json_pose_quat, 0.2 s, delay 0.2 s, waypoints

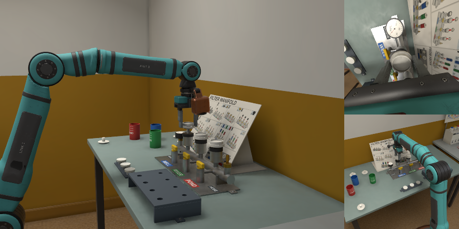R 790 65 161, 0 0 -100, 99 12 0, 57. Camera 380 -1315 439, 24 96 -16, 97 -24 0
{"arm": {"position": [0.790, 0.065, 0.161], "rotation": [0.000, 0.661, 0.750, 0.000], "gripper": 0.057}}

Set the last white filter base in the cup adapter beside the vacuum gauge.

{"arm": {"position": [0.790, 0.065, 0.148], "rotation": [-0.003, 0.662, 0.749, 0.000], "gripper": 0.051}}
